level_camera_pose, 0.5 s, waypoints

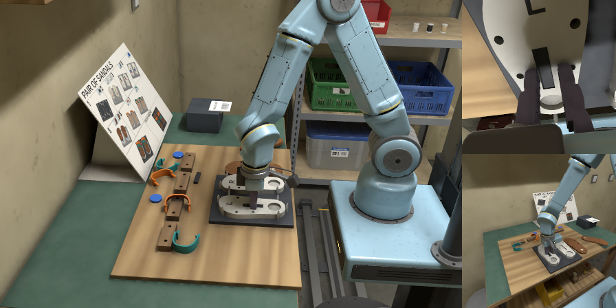R 66 667 876, 0 100 0, 6 0 100, 18. Camera 718, 1 52 86, 100 -2 0
R516667469500600500506500600018

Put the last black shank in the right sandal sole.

R517667469500600500506500600017
